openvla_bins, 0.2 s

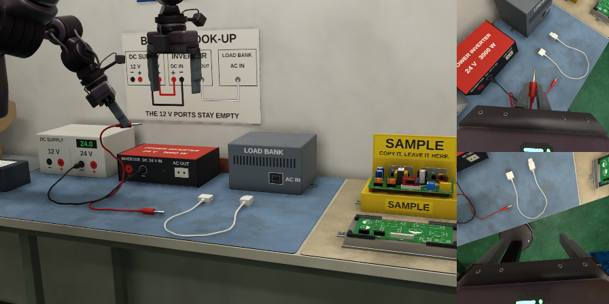R -119 -145 1198, 3 97 22, 81 11 -58, 110. L -279 -81 1456, 53 80 28, 18 21 -96, 14. Base. Camera 468, -4 -97 -23

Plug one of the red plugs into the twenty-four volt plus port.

128 128 128 128 128 128 255 92 133 142 127 99 121 3 128 128 128
